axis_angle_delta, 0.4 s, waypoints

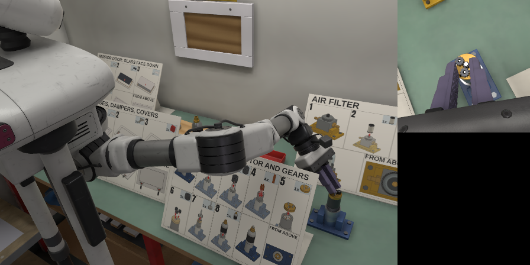R 676 -464 964, -8 -68 -73, -99 12 -1, 15. Base. Camera -69 -676 1638, 61 58 -55, 65 -76 -9

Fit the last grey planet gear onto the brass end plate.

position: 1.8 5.6 3.1; rotation: 0.58 0.01 0.81 8.3; gripper: 2.0
base: 0.0 0.0 0.0
